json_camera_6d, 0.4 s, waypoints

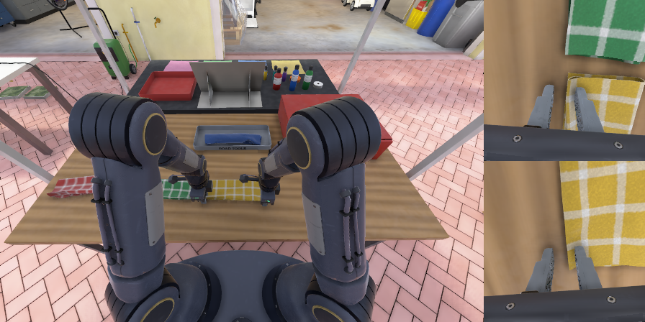R 92 159 726, 0 62 78, 5 -78 62, 25. L -155 150 735, 0 62 79, 5 -78 62, 25. Base. Head 0 52. Camera 692, 0 -62 -78
{"right": {"position": [0.092, 0.159, 0.726], "rotation": [-0.999, -0.035, 0.031, 0.047, -0.783, 0.621], "gripper": 0.025}, "left": {"position": [-0.155, 0.150, 0.735], "rotation": [-0.999, -0.043, 0.028, 0.051, -0.784, 0.618], "gripper": 0.025}, "base": [0.000, 0.000, 0.000], "head": [-0.001, 0.900]}

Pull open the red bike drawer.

{"right": {"position": [0.092, 0.147, 0.708], "rotation": [-0.999, -0.038, 0.028, 0.047, -0.782, 0.621], "gripper": 0.033}, "left": {"position": [-0.155, 0.139, 0.717], "rotation": [-0.999, -0.042, 0.028, 0.051, -0.783, 0.619], "gripper": 0.033}, "base": [0.000, 0.000, 0.000], "head": [-0.001, 0.900]}
